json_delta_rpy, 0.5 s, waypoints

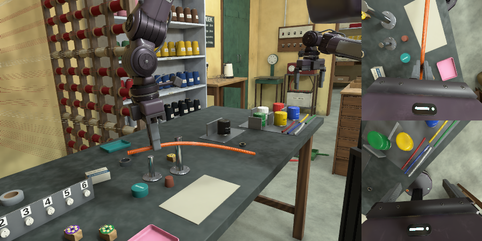R 428 -112 221, 0 0 -100, 0 -100 0, 110. L -40 622 174, 3 -11 -99, -96 -26 0, 8. Base. Camera -656 637 397, 96 -13 -26, -14 -99 -4

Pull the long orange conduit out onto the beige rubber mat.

{"right": {"position": {"x": 0.4, "y": -0.2, "z": -0.3}}, "left": {"position": {"x": -10.4, "y": 0.8, "z": -23.3}, "rotation": {"roll": -0.1, "pitch": 0.0, "yaw": -0.9}, "grip": 0.00}}
